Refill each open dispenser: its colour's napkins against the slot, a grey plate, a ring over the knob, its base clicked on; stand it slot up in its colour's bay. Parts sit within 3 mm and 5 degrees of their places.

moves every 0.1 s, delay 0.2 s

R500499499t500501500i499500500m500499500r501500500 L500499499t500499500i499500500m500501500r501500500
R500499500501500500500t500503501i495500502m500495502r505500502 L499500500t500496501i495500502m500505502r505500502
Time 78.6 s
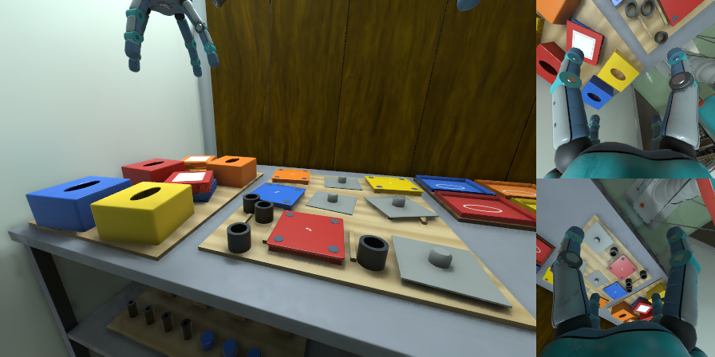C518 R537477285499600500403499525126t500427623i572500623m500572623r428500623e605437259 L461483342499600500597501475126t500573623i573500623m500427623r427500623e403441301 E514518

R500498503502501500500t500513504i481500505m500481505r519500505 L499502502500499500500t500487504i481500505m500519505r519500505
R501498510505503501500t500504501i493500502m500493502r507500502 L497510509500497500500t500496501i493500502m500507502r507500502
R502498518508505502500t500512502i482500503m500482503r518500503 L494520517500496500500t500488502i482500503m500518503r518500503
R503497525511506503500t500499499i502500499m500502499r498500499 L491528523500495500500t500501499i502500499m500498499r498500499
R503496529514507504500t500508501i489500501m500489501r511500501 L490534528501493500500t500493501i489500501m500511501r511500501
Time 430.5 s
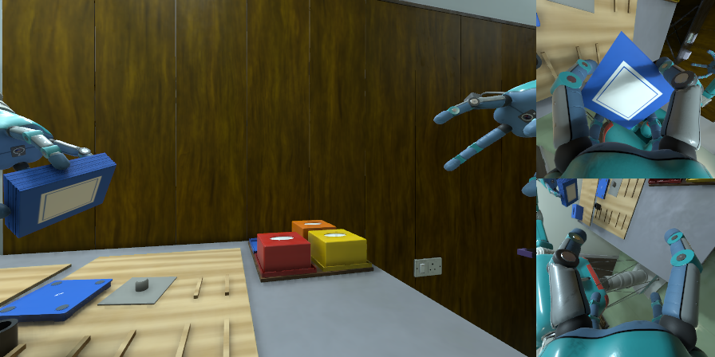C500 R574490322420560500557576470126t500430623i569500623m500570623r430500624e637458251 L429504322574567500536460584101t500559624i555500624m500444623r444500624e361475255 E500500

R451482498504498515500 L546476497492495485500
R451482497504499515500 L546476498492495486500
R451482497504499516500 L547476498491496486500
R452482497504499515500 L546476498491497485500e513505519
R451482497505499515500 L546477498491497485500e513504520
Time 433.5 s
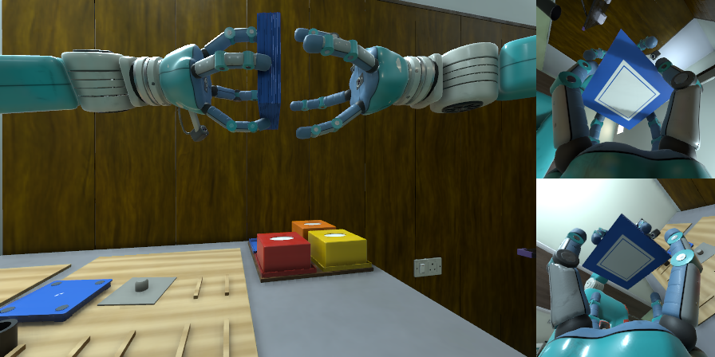C500 R512468320400500500500599489126t500430623i569500623m500570623r430500624e623469275 L498469320600500500500492600099t500558625i554500624m500446624r445500624e384484283 E500500

R493498499 L499499498i487501500r514501500
R487498499 Li487501500r514501500
R484498499499501500500 L500498499i487501500r514501500
R485498499 Li487502500r514502500
R489498499 Li487502500r514502500
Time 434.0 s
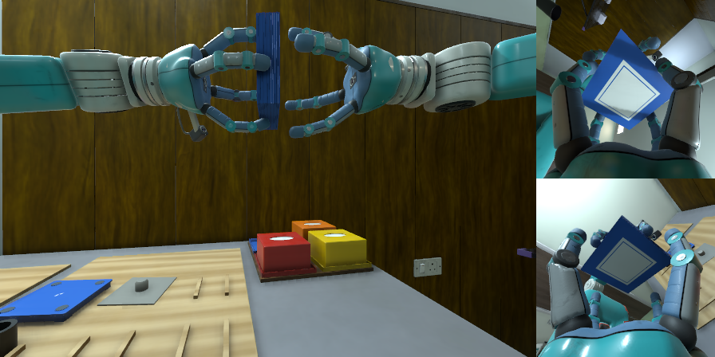C500 R509468320400500500500599489126t500430623i569500623m500570623r430500624e622469277 L498469320600500500500492600099t500558625i554500624m500446624r445500624e384484283 E500500

R493498499 Li487502500r514502500
R497499499 Li487502500r514502500
Li487502500r514502500
Li487502500r514502500
R500498499t500505500i496500500m500496500r503500500 Li487502500r514502500
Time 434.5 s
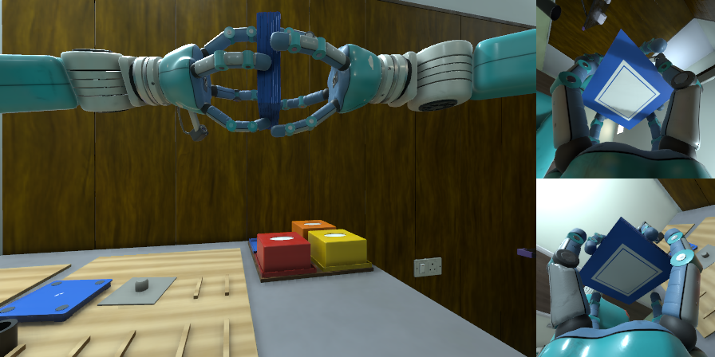C500 R504468320400500501500599488126t500430623i569500623m500570623r430500624e618469279 L498469320600500500500492600099t500558625i554500624m500446624r445500624e384484283 E500500

Rt500513500i489500500m500488500r511500500 Li487502500r514502500
Ri489500500 Li487502500r514502500
Rt500509500i490500500m500490500r510500500 Li487502500r514502500
Ri497500500m500496500r503500500 Li487502500r514502500
Rt500502500i496500500m500497500r503500500 Li487502500r514502500
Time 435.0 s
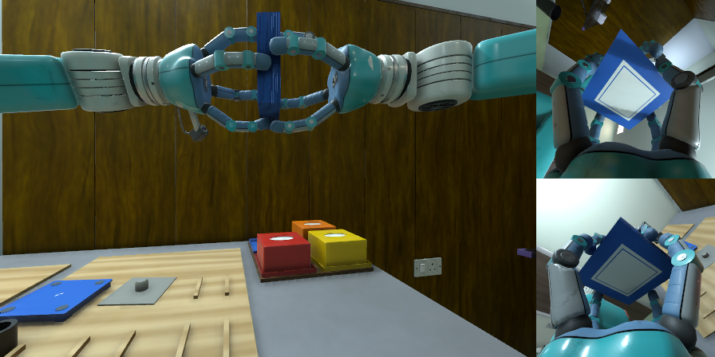C500 R504468320400500501500599488106t500441623i561500624m500560624r439500624e618469279 L498469320600500500500492600099t500558625i554500624m500446624r445500624e384484283 E500500

Rt500495500m500496500r504500500 Li486502500m500517500r514502500
Rt500500502i489500501m500489501r511500501 Li486502500r514502500
Rt500506501i482500500m500482500r518500500 Li486502500r514502500
Ri482500500r518500500 Li486502500r515502500
Rt500506500 Li486502500r515502500
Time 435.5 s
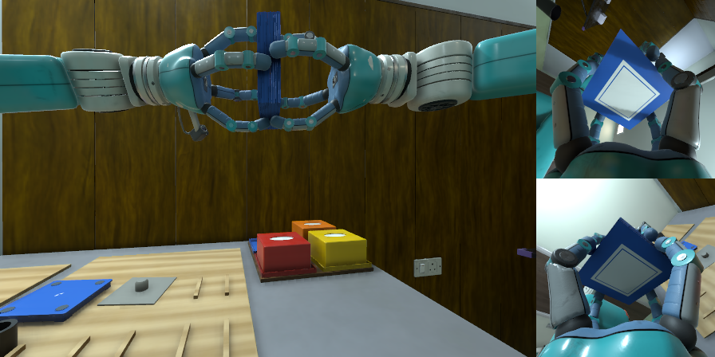C500 R504468320400500501500599488100t500442624i557500624m500555623r443500624e618469279 L498469320600500500500492600098t500557625i554500624m500446624r445500624e384484283 E500500

Ri483500500m500483500 Li486502500m500516500r516502500
Li486502500r516502500
Li486502500r516502500
Ri485500500m500485500 Li486503500r516503500
Rt500503501i486500500m500486500r514500501 Li486503500r516503500
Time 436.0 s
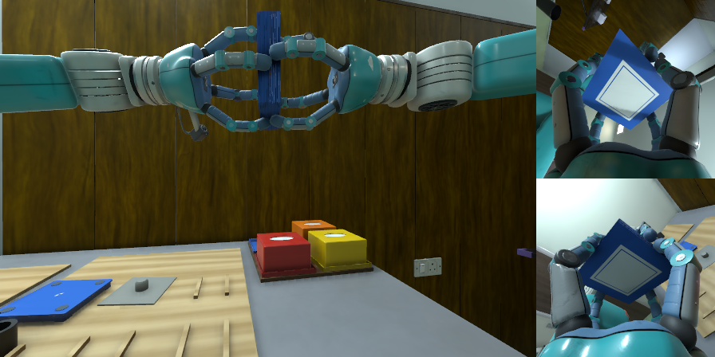C500 R504468320400500501500599488095t500445624i554500624m500553624r445500624e618469279 L498469320600500500500492600096t500556625i554500624m500447624r445500624e384484283 E500500

Rt500502501i488500501m500488500r512500501 Li486503500r516503500
Rt500501500i489500500m500489500r511500501 Li486503500r516503500
Li486503500r516503500
Rt500504500i486500500m500487500r513500500 Li486503500r515503500
R500498498m500486500r514500500 Lt500496500i486503500m500514500r515503500
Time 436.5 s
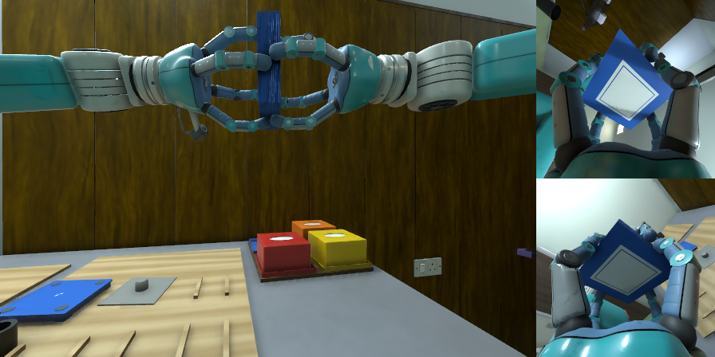C500 R504468320400500501500599488095t500445625i554500624m500553624r445500624e618469279 L498469320600500500500492600095t500556625i554500624m500448624r445500624e384484283 E500500

Li486503500r515503500
Rt500503500i487500500m500487500r513500500 Li486503500r515503500
Rr512501500 Li487503500r515503500
Rt500502500i488501500m500488500 Lt500497500i487503500m500513500r514503500
Ri489501500m500489500r511501500 Lt500498500i494502500m500506500r507502500
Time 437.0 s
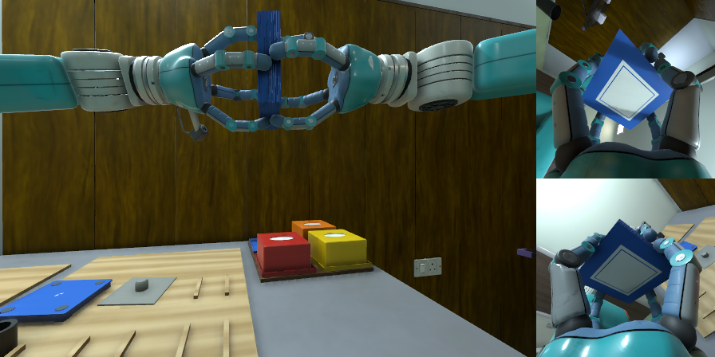C500 R504468320400500501500599488095t500445624i554500624m500553624r445500624e618469279 L498469320600500500500492600095t500556625i554500624m500448624r445500624e384484283 E500500

Rt500501500i489501500r510501500 Lt500500501i499500500m500500501r501500500
Ri490501500m500490500 Lt500502500i502500500m500499500r499500500
R500498499i490501501r509501501 Lt500503500i503500500m500498500r498500500
Ri491501501r509501501 Lt500504499i504500500m500497500r497500500
Ri491501501r508501501 Lt500508499i508500500m500491500r493500500
Rt500504501i489501501m500487501r511501501 Lt500510499i511500500m500488500r487500500
Rt500506501i485501500m500484500r514501500 Lm500489499r490500499
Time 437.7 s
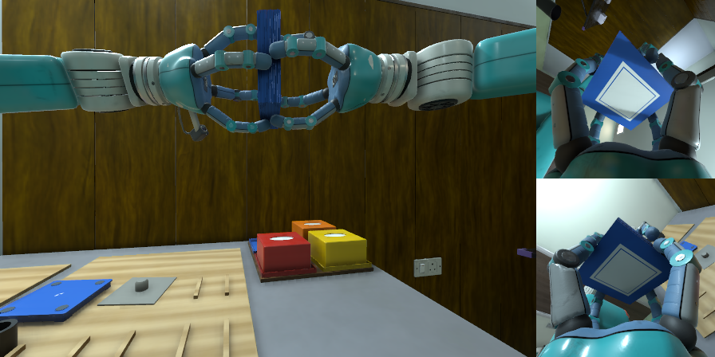C500 R504467320400500501500599488097t500443624i555500624m500554623r444500624e618469279 L498469320600500500500492600102t500560624i557500624m500444624r440500623e384484283 E500500

Rt500507501i484501500m500483500r515501500 Li506500499r496500500
Ri484501500 Lr501500500
Ri485501500m500482500
Ri485501500
Ri485501500 L498499499
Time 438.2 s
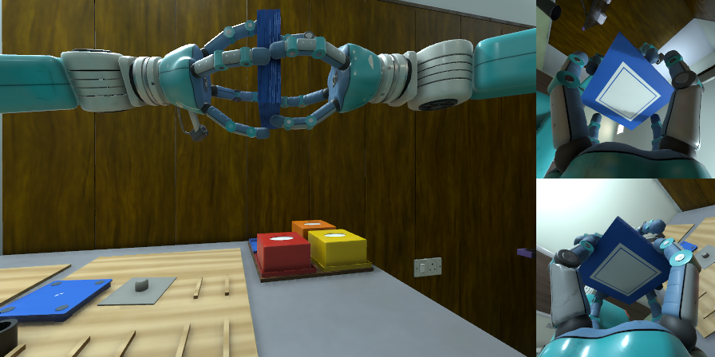C500 R504467320400500501500599488098t500443624i554500624m500555624r445500624e618469279 L498469320600500500500492600124t500569623i568500623m500432623r431500623e384484283 E500500

Ri485501500r515501501 L496499499
Ri485501500r515501501 L491498498
Ri485501500 L485498498
Ri485501500r515501500 L485499499
Ri485501500r515501500 L489499499
R503498499i485501500r515501500 L492499499t500504500i504500500m500495500r496500500
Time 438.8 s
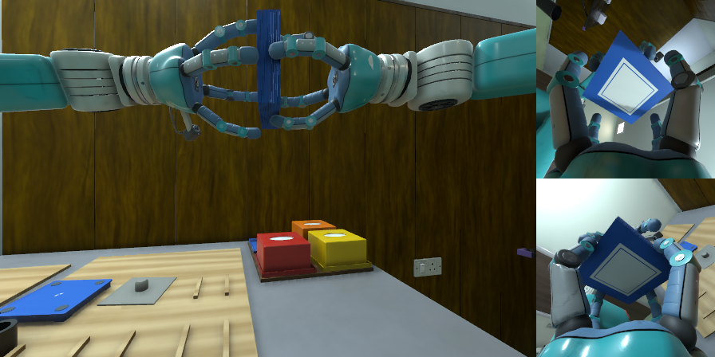C500 R504468320400500501500599488098t500443625i554500624m500554624r445500624e618469279 L494469320600500501499492600124t500569623i568500623m500432623r431500623e381485281 E500500

R507498499i485501500r515501500 L493500497500500501500
R516499498 L485503495499500504500
R526499498e516498485 L472508492498500508500
R527498498e515498485 L461512489498500511500
R519498498e510498489 L455514487497500512500
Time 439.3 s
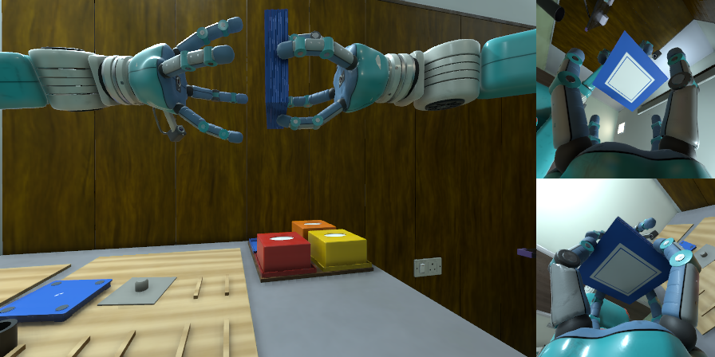C500 R507468320400500501500599488098t500443625i554500624m500554624r445500624e621469277 L488470319600503501500493600126t500573623i572500623m500427623r427500623e377484277 E500500

R510499499 L452515486497500513500
R502499499500500499500 L452515486497500514500
R496498498501500496500 L452515487497499514500
R490499496501500492500 L452515487497499513500
R484500494500499488500 L451515487497499513500
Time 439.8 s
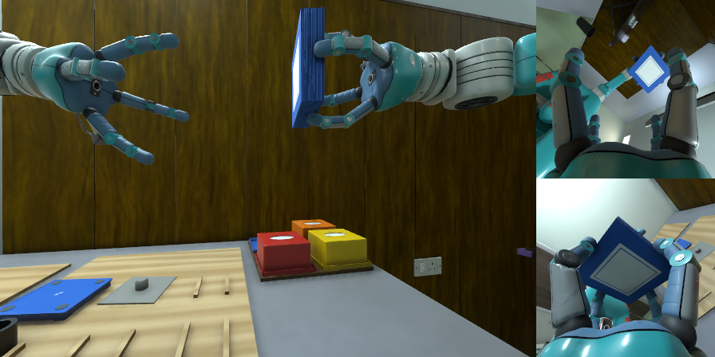C500 R516467319400500501500599488098t500443625i554500624m500554624r445500624e626467272 L463479313597526500500498600126t500573623i572500623m500427623r427500623e363475260 E500500

R481500493500499485500 L452515487497499513500
R482499493501500485500 L452516487497499513500
R484499494501500486500 L452516487497499514500
R488500496501500490500 L452515487497499514500
R493500497500500494500 L452515487498498514500
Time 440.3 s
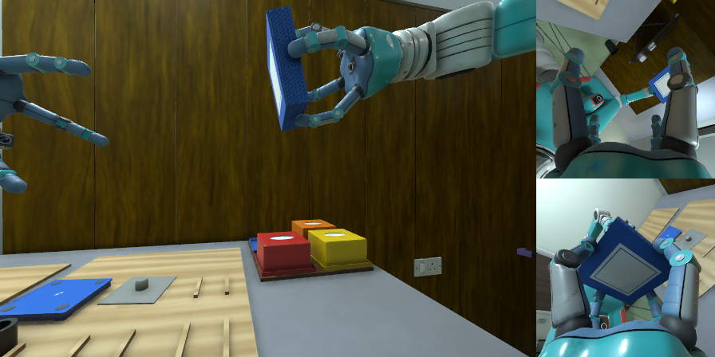C500 R508468317403523500523597489098t500443625i554500624m500554624r445500624e619453273 L436489306587548501497504600126t500573623i572500623m500427623r427500623e357468241 E500500

L452516487498498514500
R499498499 L452516487498498513500
L453515488498498513500
L453516487497498514500
L452516487497498514500
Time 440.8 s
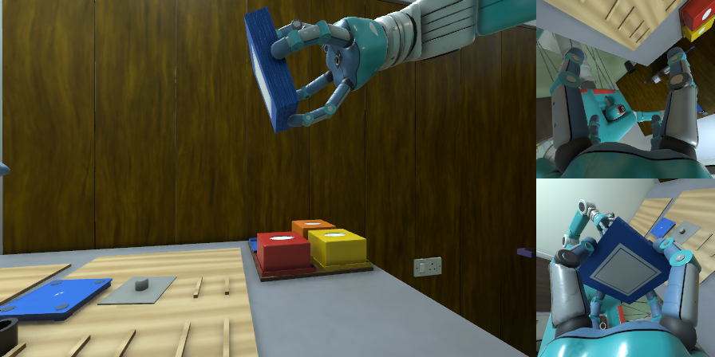C500 R504469316406533500533594489098t500443625i554500624m500554624r445500624e614447274 L409498299572569501492507599126t500573623i572500623m500427623r427500623e356461228 E500500

L452515487498497513500
L452516487499497513500
L453516487499497514500
L453516488498497514500
L452516488498497513500
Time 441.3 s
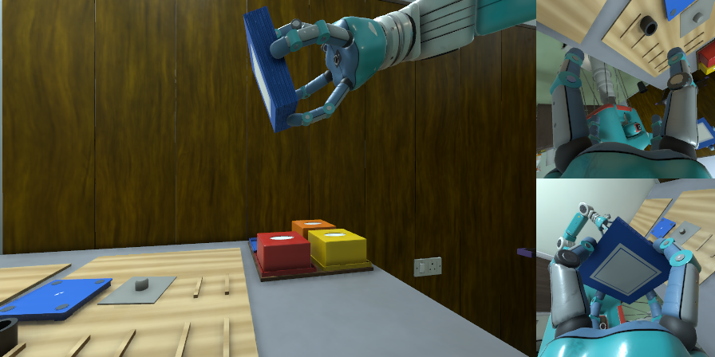C500 R504469316406533500533594489098t500443625i554500624m500554624r445500624e614447274 L382508292553585501486508599126t500573623i572500623m500427623r427500623e357456220 E500500

L452516487499497513500
L453516487499497514500
Rt500508501i485501500m501482500r514501500 L453516487499497514500
L452516488499497514500
R500499499 L453518488500497514500
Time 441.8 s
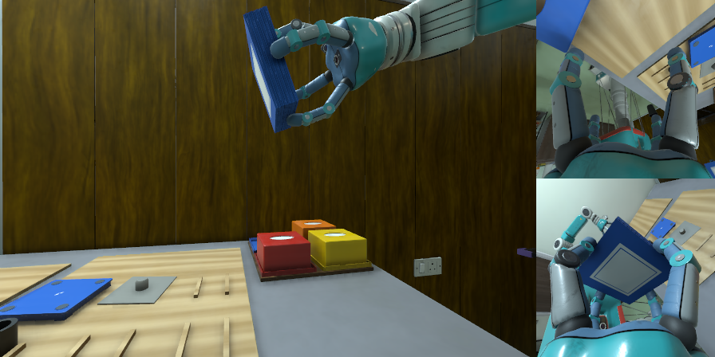C500 R504469316406533500533594489098t500443625i554500624m500554624r445500624e614447274 L355518285529596500478506597126t500573623i572500623m500427623r427500623e359454216 E500500

L455522488500497513500
L460525489500497511500
L468529492500498509500
L479526494500499506500
Ri485501500m501482500r515501500 L491516497500499503500
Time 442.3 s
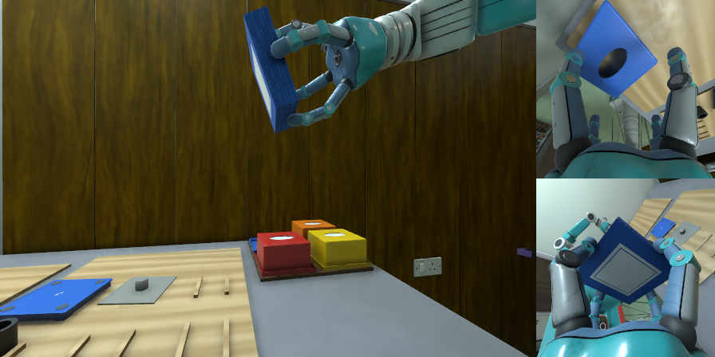C500 R504469316406533500533594489097t500444625i554500624m500554624r445500624e614447274 L329529279506600500472501596126t500573623i572500623m500427623r427500623e358455217 E500500

Ri485501500m501482500r515501500 L498506499
Ri485501500m501482500r515501500
Ri485501500m501483500r515501500
Ri485501500m501483500r515501500 L501499499
Ri485501500m501483500r515501500
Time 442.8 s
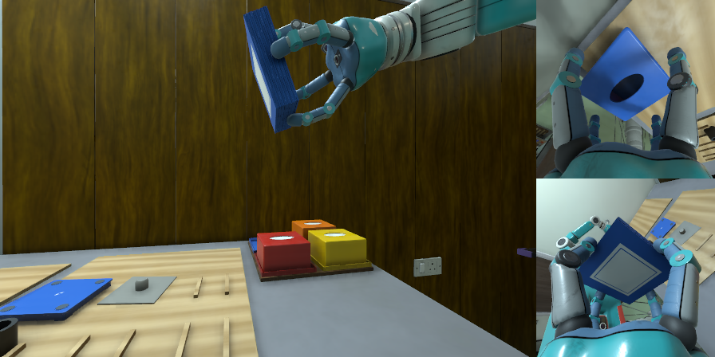C500 R504469316406533500533594489097t500444625i554500624m500554624r445500624e614447274 L323538277500600500471500596126t500573623i572500623m500427623r427500623e357457219 E500500

Ri485501500m501482500r515501500
Ri485501500m501482500r515501500
Ri485501500m501482500r515501500 L500500499
Ri485501500m501483500r515501500 L501501499
Ri485501500m501483500r515501500 L502504499
